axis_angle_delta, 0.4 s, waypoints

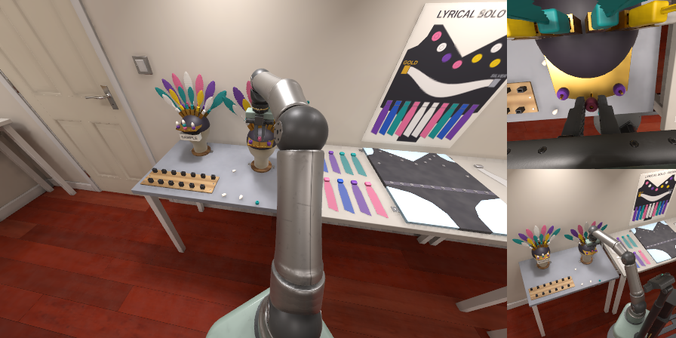R 576 -209 244, 0 0 -100, -59 -80 0, 17. Base. Head -27 40. Camera 8 111 612, 68 -35 -64, -45 -89 0

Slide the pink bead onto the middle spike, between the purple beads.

position: 0.0 0.0 -2.4; rotation: -0.74 -0.66 0.08 0.5; gripper: 2.7
base: 0.0 0.0 0.0
